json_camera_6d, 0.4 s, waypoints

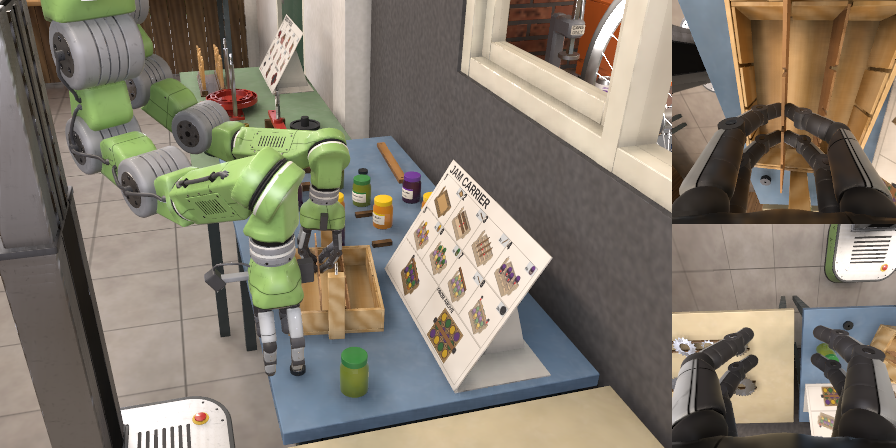R -81 171 936, 1 87 48, -23 -47 85, 66, tips 18 -41 147, 18 41 147, -18 41 147, -18 -41 147. L -37 81 1400, -8 88 46, 99 4 11, 0, tips 18 5 145, 18 -7 146, -18 -7 146, -18 5 146. Base. Camera 841, -1 -88 -48
{"right": {"position": [-0.081, 0.171, 0.936], "rotation": [-0.973, 0.119, -0.199, -0.232, -0.469, 0.852], "gripper": 0.066, "thumb": [0.018, -0.041, 0.147], "index": [0.018, 0.041, 0.147], "middle": [-0.018, 0.041, 0.147], "ring": [-0.018, -0.041, 0.147]}, "left": {"position": [-0.037, 0.081, 1.400], "rotation": [-0.076, -0.468, 0.881, 0.994, 0.038, 0.106], "gripper": 0.000, "thumb": [0.018, 0.005, 0.145], "index": [0.018, -0.007, 0.146], "middle": [-0.018, -0.007, 0.146], "ring": [-0.018, 0.005, 0.146]}, "base": [0.000, 0.000, 0.000]}

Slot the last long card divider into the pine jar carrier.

{"right": {"position": [-0.081, 0.171, 0.936], "rotation": [-0.973, 0.119, -0.199, -0.232, -0.469, 0.852], "gripper": 0.066, "thumb": [0.018, -0.041, 0.147], "index": [0.018, 0.041, 0.147], "middle": [-0.018, 0.041, 0.147], "ring": [-0.018, -0.041, 0.147]}, "left": {"position": [-0.037, 0.086, 1.403], "rotation": [-0.076, -0.470, 0.879, 0.994, 0.032, 0.103], "gripper": 0.000, "thumb": [0.018, -0.018, 0.131], "index": [0.018, 0.029, 0.120], "middle": [-0.018, 0.031, 0.118], "ring": [-0.018, -0.031, 0.121]}, "base": [0.000, 0.000, 0.000]}
